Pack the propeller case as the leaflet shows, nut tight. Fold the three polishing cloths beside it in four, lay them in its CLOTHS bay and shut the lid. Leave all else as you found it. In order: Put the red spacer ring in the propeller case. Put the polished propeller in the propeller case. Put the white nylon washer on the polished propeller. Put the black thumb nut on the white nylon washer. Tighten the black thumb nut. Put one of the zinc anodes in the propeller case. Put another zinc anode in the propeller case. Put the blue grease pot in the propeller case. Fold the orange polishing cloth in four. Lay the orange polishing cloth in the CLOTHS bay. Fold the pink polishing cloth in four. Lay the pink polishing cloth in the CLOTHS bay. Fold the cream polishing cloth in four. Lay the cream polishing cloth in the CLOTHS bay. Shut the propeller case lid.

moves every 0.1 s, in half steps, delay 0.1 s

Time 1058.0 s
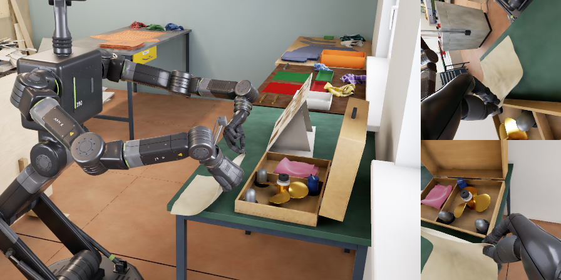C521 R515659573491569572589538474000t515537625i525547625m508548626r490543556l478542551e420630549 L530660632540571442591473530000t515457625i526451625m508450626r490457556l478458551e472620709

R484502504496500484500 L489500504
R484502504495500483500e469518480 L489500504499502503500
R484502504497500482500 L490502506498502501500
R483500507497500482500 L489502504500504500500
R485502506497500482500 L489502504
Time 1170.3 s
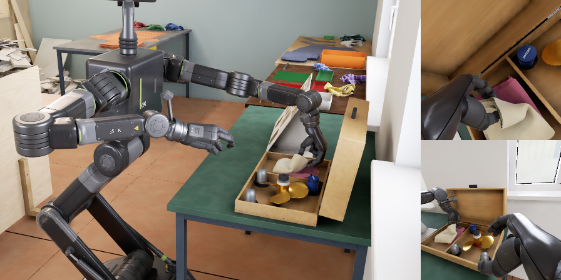C521 R507631575539568562592474471060t515509624i524584625m506584625r490540566l479539559e392606525 L589673643461591515415458532022t515472625i523435626m507434625r490460566l478460559e531617698

L499494492497500493500
L499494492495500493500
L499494492495500493500
L499494492497502493500
L498494490497502493500
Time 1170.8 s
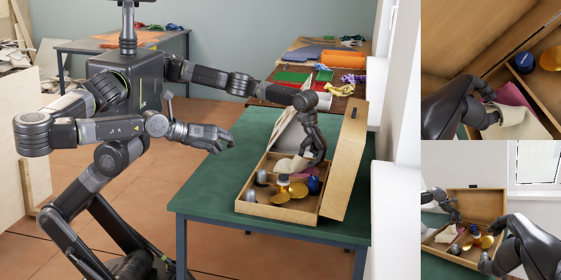C521 R507631575539568562592474471060t515509624i524584625m506584625r490540566l479539559e392606525 L590672640466593512413464534022t515472625i523435626m507434625r490460566l479461559e531618700

L499494492497502493500
L501494491497500493500e501494504
L501494491497500493500
L500494489498502494500
L501496491498502494500
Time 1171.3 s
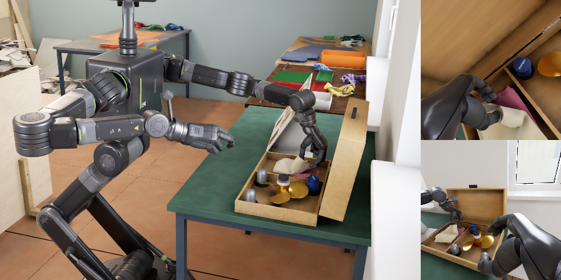C521 R507631575539568562592474471060t515509624i524584625m506584625r490540566l479539559e392606525 L590671637472596511411470535022t515472625i523435626m507434625r490460566l479461559e531617701

L501494491498502494500
L501494491497502493500
L501496491497502493500
L501496491496502495500
L501496491496502495500
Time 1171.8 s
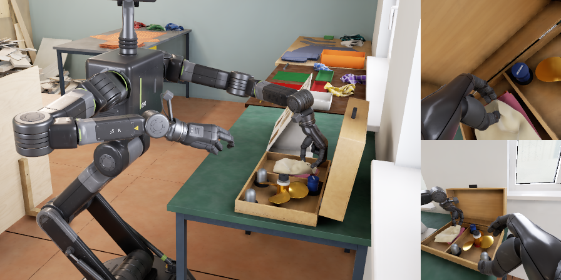C521 R507631575539568562592474471060t515509624i524584625m506584625r490540566l479539559e392606525 L591671634478597509410476537022t515472625i523435626m507434625r490460566l479461559e531618702

L501496491498502494500
L501496491497502493500
L503496490497502493500
L503496490498502494500
L501498491498502494500
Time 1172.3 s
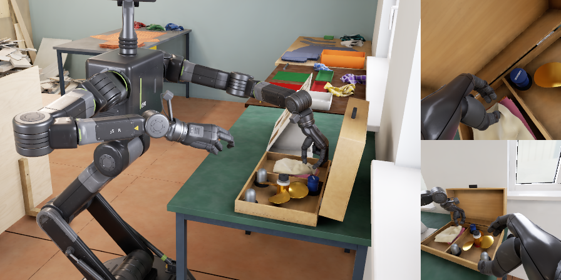C521 R507631574539568562592474471060t515509624i524584625m506584625r490540566l479539559e392606525 L592670631483598507410482540022t515472625i523435626m507434625r490460566l479461559e531618701

L501496491498502494500
L501496491495504493500
L501496491
L502498495499502496500
L501498497499502496500
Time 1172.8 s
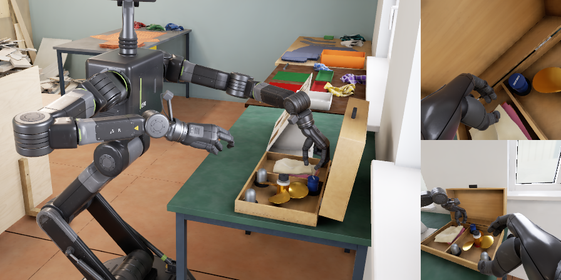C521 R507631575539568562592474471060t515509624i524584625m506584625r490540566l479539559e392606525 L592670628487599505410486542022t515472625i523435626m507434625r490460566l479461559e531619701

L500498500
hold
hold
L497486503
L494476507499500498500
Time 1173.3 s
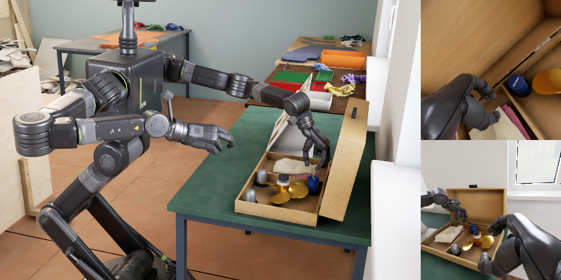C521 R507631575539568562592474471060t515509624i524584625m506584625r490540566l479539559e392606525 L593670628489599505411488543022t515472625i523435626m507434625r490460566l479461559e531619701

L491462510499500496500
L486460514499500496500
L483458517499500496500
L482462524
L479464530
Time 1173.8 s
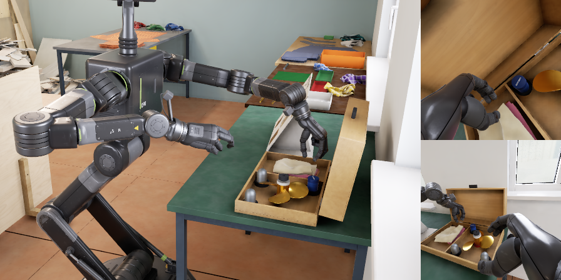C521 R507631575539568562592474471060t515509624i524584625m506584625r490540566l479539559e392606525 L590662630492600504410491543022t515472625i523435626m507434625r490460566l479461559e531617706

L478470532e501484540
L477472535
L478472537
L476472537
L477472539
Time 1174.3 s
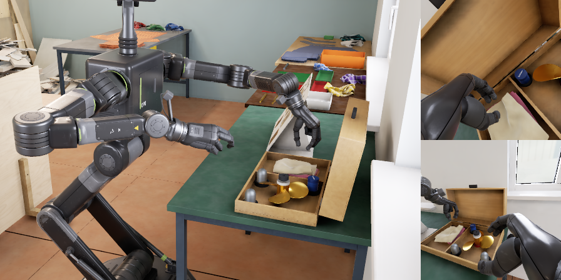C521 R507631575539568562592474471060t515509624i524584625m506584625r490540566l479539559e392606525 L585654638492600504410491543022t515472625i523435626m507434625r490460566l479461559e531614717

L476472537
L478472537
L478472537
L479472539
L479472539
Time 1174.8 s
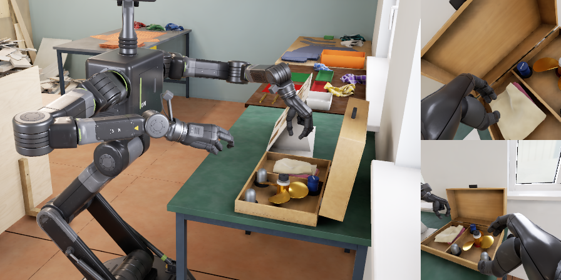C521 R507631575539568562592474471060t515509624i524584625m506584625r490540566l479539559e392606525 L579648647492600504410491543022t515472625i523435626m507434625r490460566l479461559e530612727

L478470537
L480470536
L480470536
L482474535
L484476530
